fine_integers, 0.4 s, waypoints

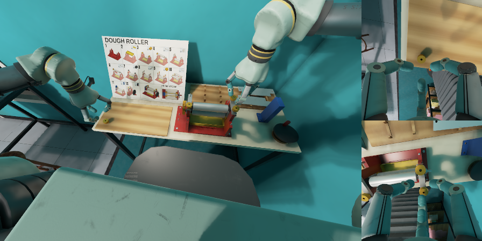R 466 -141 186, 0 -1 -100, -57 -82 0, 37, tips 0 -26 147, 23 13 147, -22 13 147. L 361 438 76, 0 -1 -100, 68 -73 0, 38, tips 0 27 132, 23 -13 133, -24 -14 133. Base. Camera 95 15 514, 56 10 -82, 18 -98 0
46580,-14079,18590,29943,-9321,49,3658,0,-2626,14661,2295,1345,14662,-2245,1314,14661,36108,43840,7592,29212,11425,-52,3803,0,2717,13247,2298,-1333,13256,-2357,-1378,13267,0,0,0

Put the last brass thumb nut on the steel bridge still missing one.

45753,-14152,18966,31272,2850,-31,3639,0,-2583,14680,2313,1403,14711,-2257,1330,14660,36133,44051,6068,29229,11483,5,3824,0,2731,13250,2320,-1344,13267,-2365,-1390,13263,-1,1,-2
